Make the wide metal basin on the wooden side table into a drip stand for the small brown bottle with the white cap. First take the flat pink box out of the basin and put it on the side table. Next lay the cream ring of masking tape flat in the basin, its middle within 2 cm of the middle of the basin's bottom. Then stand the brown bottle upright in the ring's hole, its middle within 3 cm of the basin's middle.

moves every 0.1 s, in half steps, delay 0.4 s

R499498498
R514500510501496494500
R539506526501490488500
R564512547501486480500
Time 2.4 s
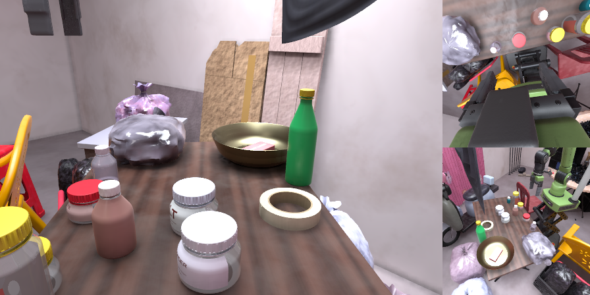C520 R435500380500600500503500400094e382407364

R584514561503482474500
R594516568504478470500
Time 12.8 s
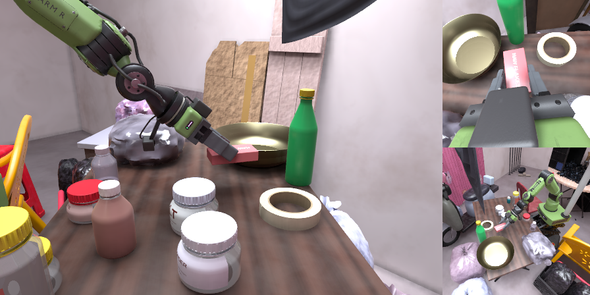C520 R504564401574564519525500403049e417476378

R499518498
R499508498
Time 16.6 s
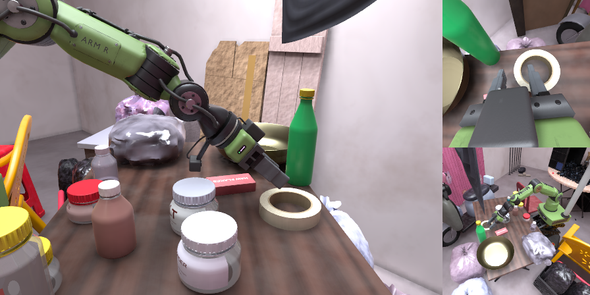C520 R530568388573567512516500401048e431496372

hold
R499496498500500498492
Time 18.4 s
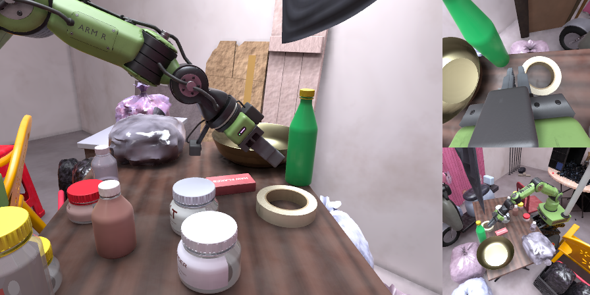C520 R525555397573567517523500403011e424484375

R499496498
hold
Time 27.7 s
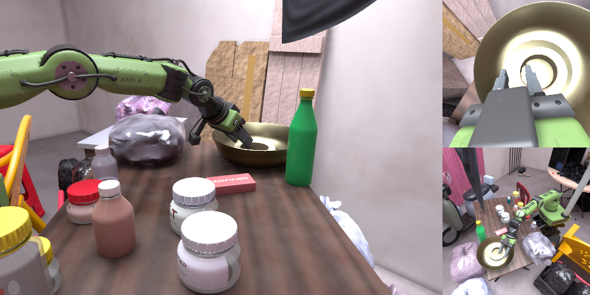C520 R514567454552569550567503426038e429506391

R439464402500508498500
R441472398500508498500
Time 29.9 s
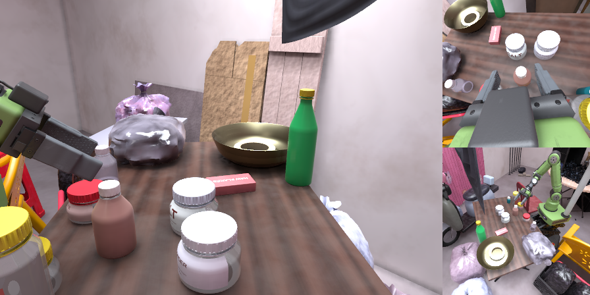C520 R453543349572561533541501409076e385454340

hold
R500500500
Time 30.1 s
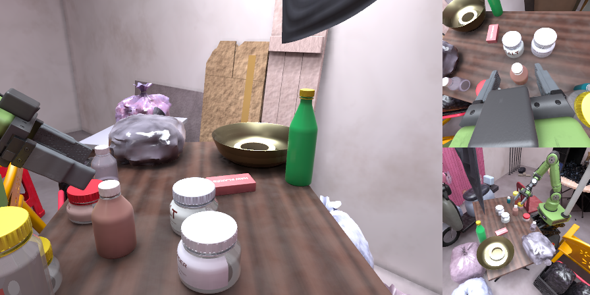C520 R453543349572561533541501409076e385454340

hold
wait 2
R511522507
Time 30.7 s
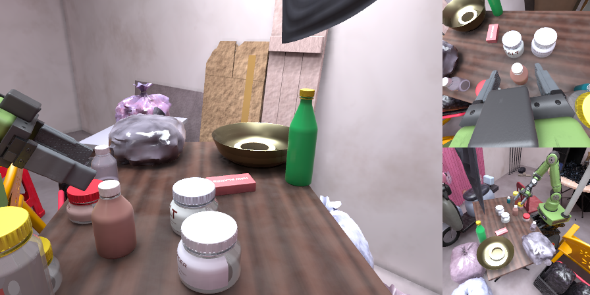C520 R454544349572562533541501409076e385454340

R531566514
R526556513
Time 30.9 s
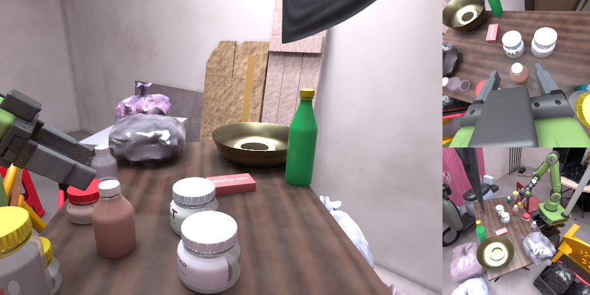C520 R455546350572562533541501409076e387455339

R518540509498500500495
R511526505
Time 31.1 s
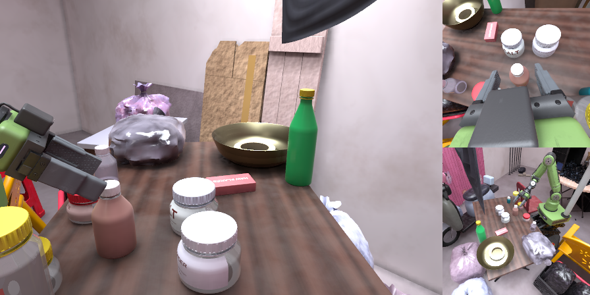C520 R458552351572562533541501409076e395459336

R507518504
R504510501
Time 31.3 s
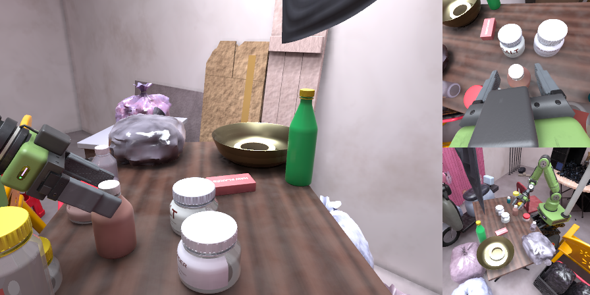C520 R461558352572562533541501409076e402464334

hold
hold
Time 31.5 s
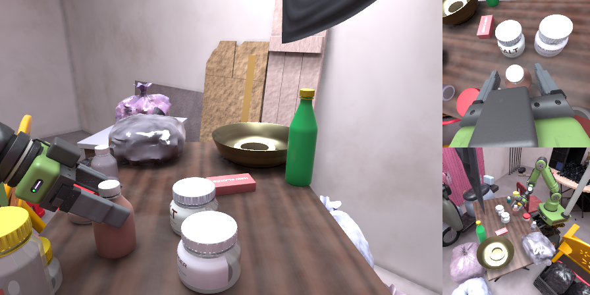C520 R462561353571562533541500409076e406467333

hold
R498496500500502500495
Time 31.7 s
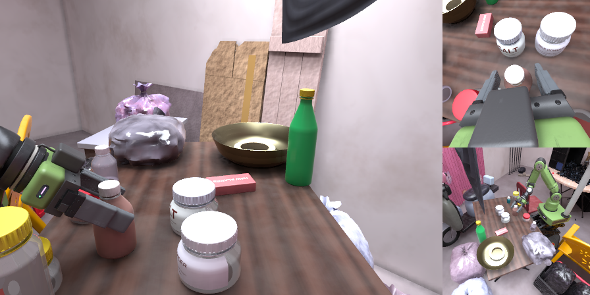C520 R463563353572562532541500409076e407468333

hold
R498498500500500500495
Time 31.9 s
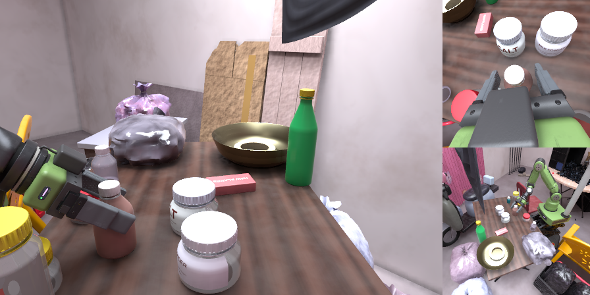C520 R463563353572562532541500409071e407468333

hold
R498498500500500498495
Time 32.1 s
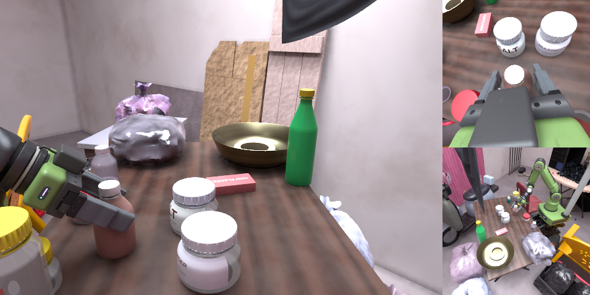C520 R463563353572562532541500409066e407468333

hold
R498498500500500500495
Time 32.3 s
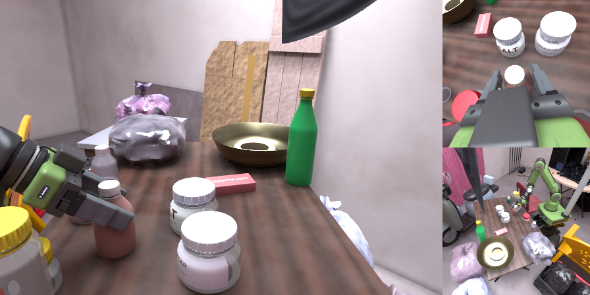C520 R463563353572562532541500409061e407468333

hold
hold
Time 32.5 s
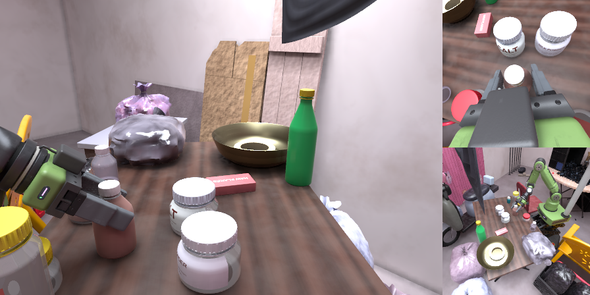C520 R463563353572561532541500409058e407468333

R500478502
R502460509
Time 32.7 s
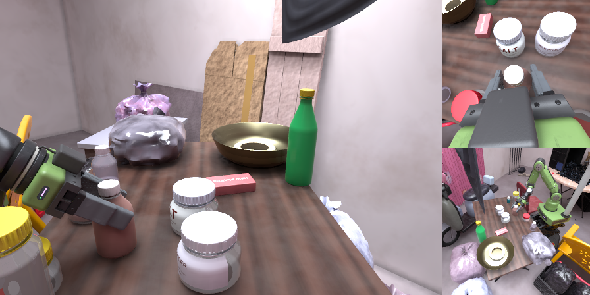C520 R463563353572562532541500409058e407468333

R507448539
R512450573500498500500
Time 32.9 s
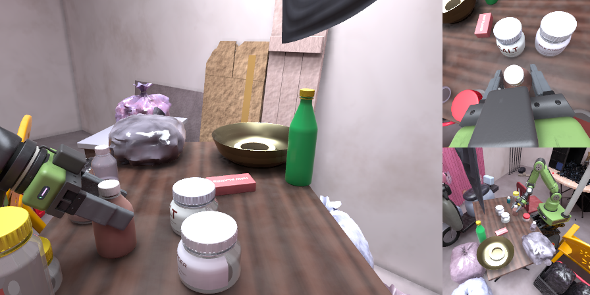C520 R463563353572562532541500409058e407468333

R520456598
R526464608500498500500
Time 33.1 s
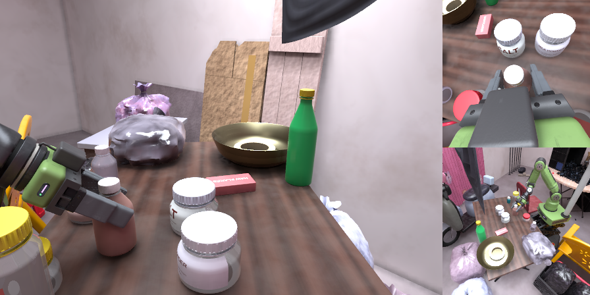C520 R463559354572562532541500409058e404465335

R532470609500498500500
R536474608500498498500
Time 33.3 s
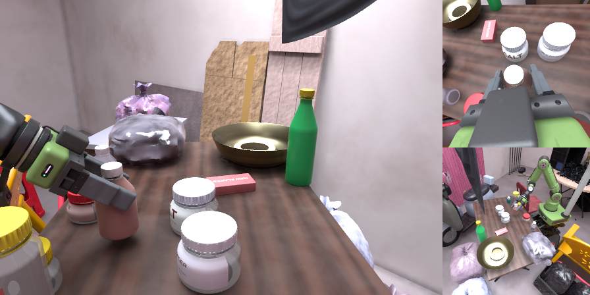C520 R465553363571562533542500409058e401461343

R541478607500498498500
R543480606500498500500
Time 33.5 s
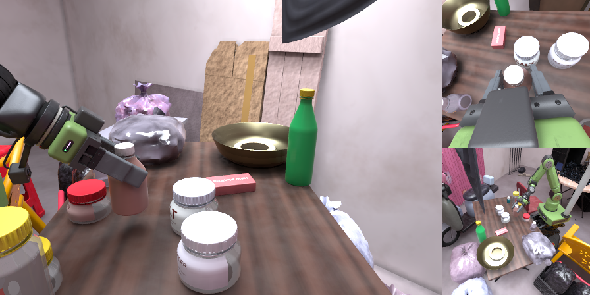C520 R467551372571562533542500409058e398458351

R550480604500498500500
R553480598500498500500
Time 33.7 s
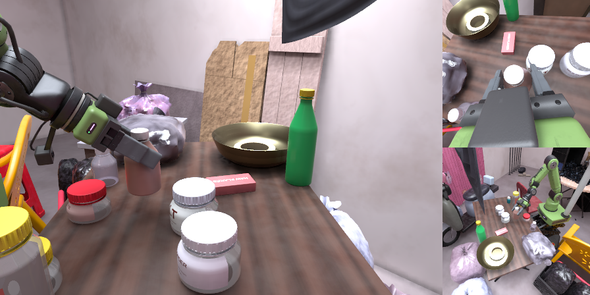C520 R472548386571562534543500410058e397457358

R558480595
R563480593502498500500
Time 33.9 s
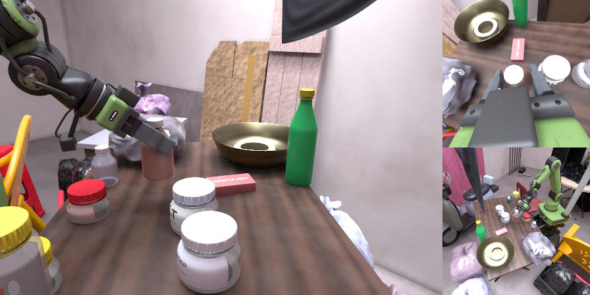C520 R477546397571562534544500410058e398458364

R567480592502496499500
R571480586
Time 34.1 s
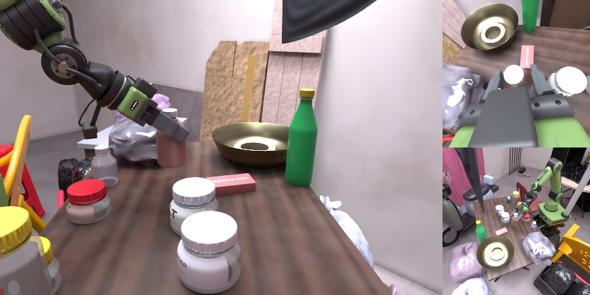C520 R482545404570562535545500410058e399460370

R576482583500498500500
R580484581500498500500
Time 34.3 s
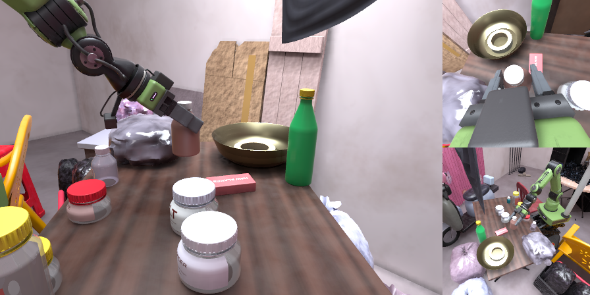C520 R490543417570562536545500411058e403463374

R584492575500496500500
R585498569
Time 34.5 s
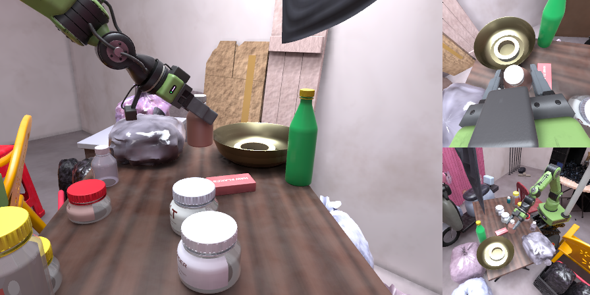C520 R497541426570562537546500411058e407467379

R576512557
R565522546500498498500
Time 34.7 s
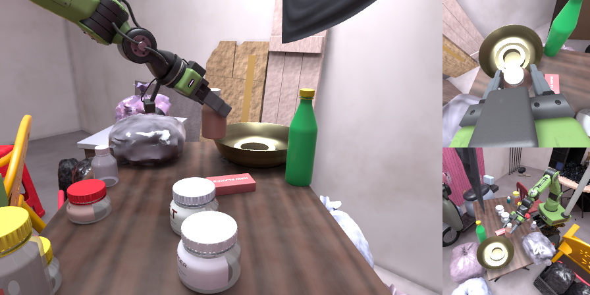C520 R504540432569562537547500411058e412473383

R555530537
R542542523
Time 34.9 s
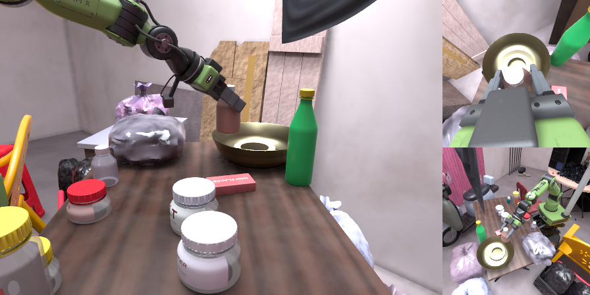C520 R513540440569562537547500412058e418482388

R526550513500498498500
R512534503
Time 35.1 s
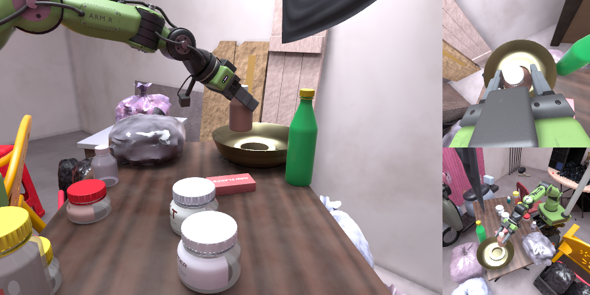C520 R519542445569562538548501412058e423493392

hold
hold
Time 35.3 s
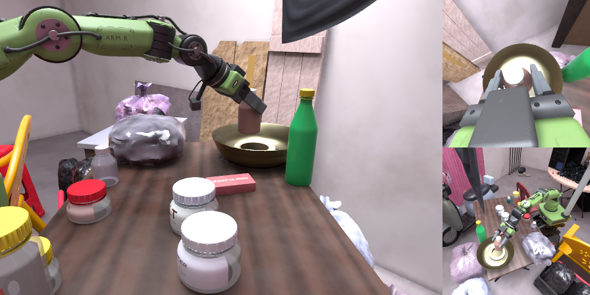C520 R525548449568562538548500412058e427505394

hold
hold
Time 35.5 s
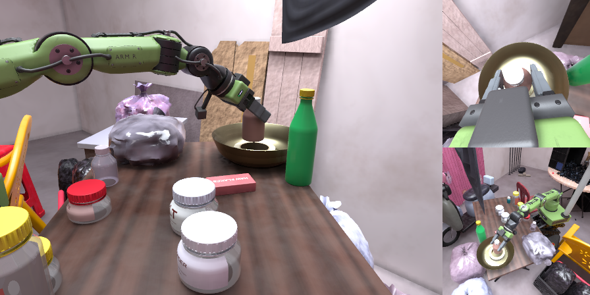C520 R526551450569562539549500413058e428511395

hold
R497496497
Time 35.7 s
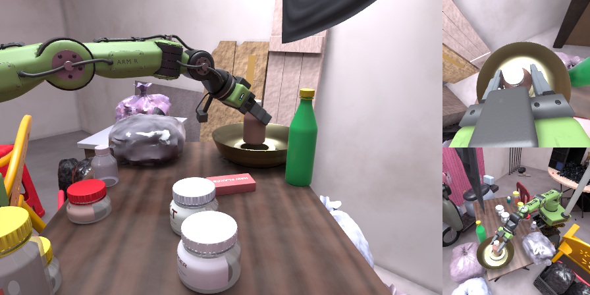C520 R526551449569562539549500413058e428511395

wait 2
R498514493
R500532492
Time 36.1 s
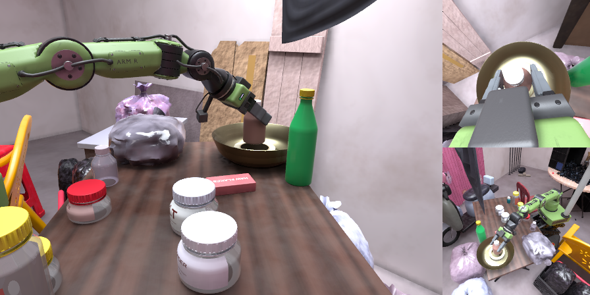C520 R526551449569562539549500413058e428511395

R502540492
R500534498
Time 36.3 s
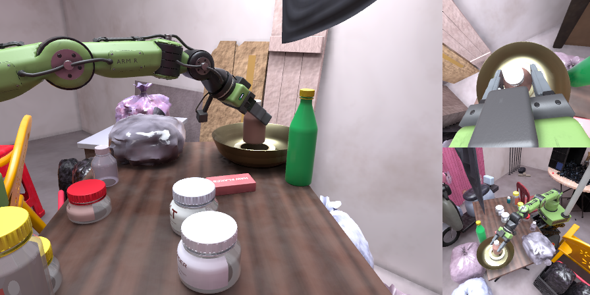C520 R526551449569562539549500413058e428511395

R498522500
R496516499
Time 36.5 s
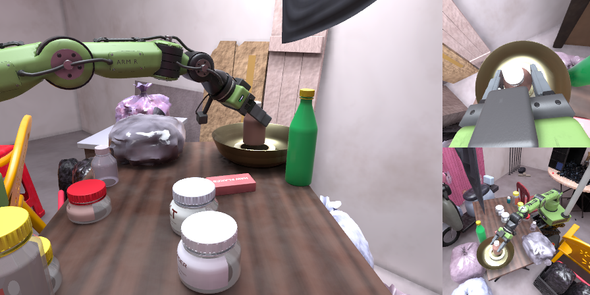C520 R526554449569562539549500413058e429511394

R497508497
hold
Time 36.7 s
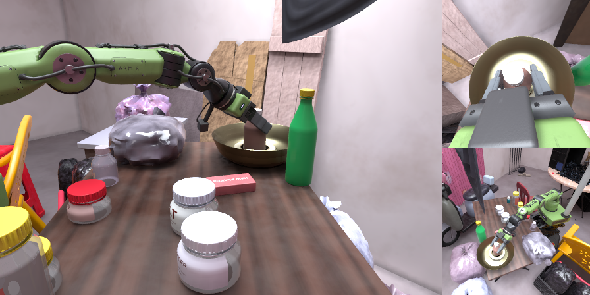C520 R527558448569562539549500413058e429514394

hold
R497496497500500500522
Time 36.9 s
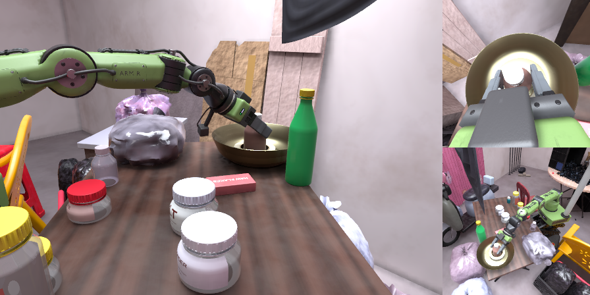C520 R526561449569562539549500413058e429515395

hold
hold
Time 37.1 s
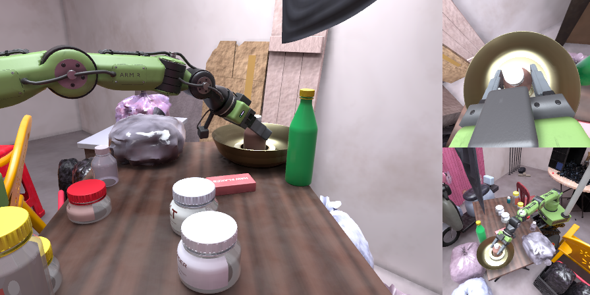C520 R526561449569562539549500413058e429515395

hold
hold
hold
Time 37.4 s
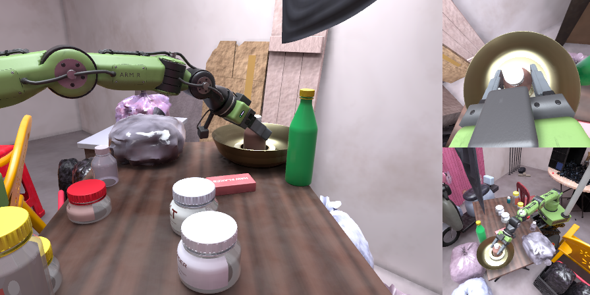C520 R526561449569562539549500413058e429515395

hold
hold
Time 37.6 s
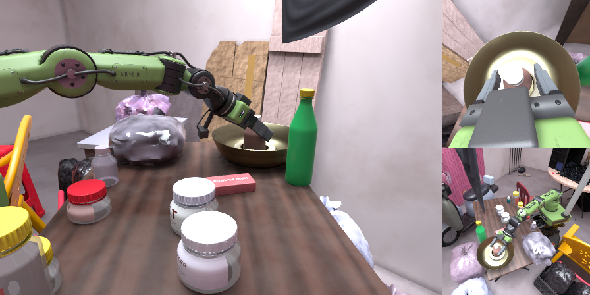C520 R526561449569562539549500413080e429515395

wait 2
R489480493
R477462486
R460436477
R450422471
R444408467
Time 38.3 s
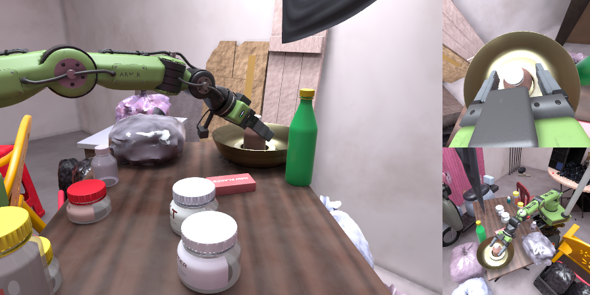C520 R526561449569562538549500413080e429513394

R442408467
R450420471
